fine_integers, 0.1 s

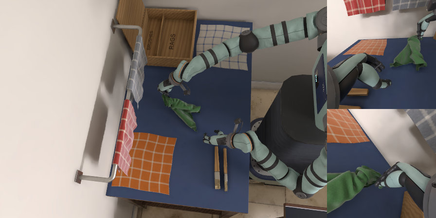R 698 -37 70, 0 0 -100, 98 17 0, 0, tips 9 41 104, 17 33 101, 1 48 108. L 476 135 53, 30 -56 -78, -89 -46 0, 34, tips 13 -17 105, 18 -63 106, 4 -63 105. Base. Camera 519 560 1364, 13 -37 -92, -99 -12 -9
69832,-3735,7005,20190,24058,-27,0,884,4130,10372,1683,3263,10138,82,4776,10817,47583,13453,5295,22866,-13840,8159,3367,1283,-1652,10464,1783,-6283,10566,383,-6274,10504,0,0,0

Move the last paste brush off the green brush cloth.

69864,-3708,7015,20192,24057,-28,0,1640,6993,8778,1488,2118,9415,400,3043,9859,47889,12721,5791,22314,-15231,7434,4913,1289,-843,10461,1734,-7033,10561,385,-7020,10500,2,12,2
